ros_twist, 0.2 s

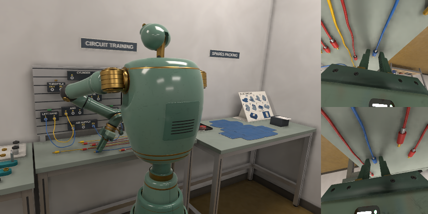R 299 -206 20, 1 -51 -86, 100 0 1, 26. L 299 238 20, -1 50 -86, -100 -1 1, 26. Base. Camera -888 559 523, 84 -51 -20, -51 -86 5

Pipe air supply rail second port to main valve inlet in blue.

right_twist: {linear: {x: 0.001, y: -0.001, z: -0.026}, angular: {x: -0.01, y: 0.01, z: 0.00}}
right_gripper: {position: 0.026}
left_twist: {linear: {x: -0.002, y: -0.002, z: -0.019}, angular: {x: 0.00, y: 0.00, z: 0.00}}
left_gripper: {position: 0.026}
cmd_vel: {linear: {x: 0.000, y: 0.000}, angular: {z: 0.00}}
